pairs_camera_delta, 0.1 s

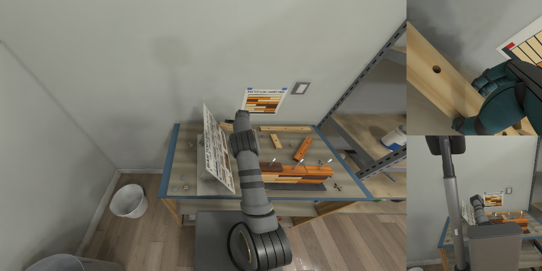R 227 -50 917, 0 68 73, 33 -69 64, 35, tips 13 15 104, 18 62 105, 3 62 105. Base. Head 0 47. Camera 713, 0 -68 -73

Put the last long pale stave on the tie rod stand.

position x=+39 y=-8 z=-39 rotation rx=+0.0 ry=-0.3 rz=-0.4 grip=-15 thumb thumb_x=+1 thumb_y=+21 thumb_z=-5 index index_x=-1 index_y=-15 index_z=-4 middle middle_x=+0 middle_y=-8 middle_z=-2 | base forward=+0 left=+0 turn_left=+0.0
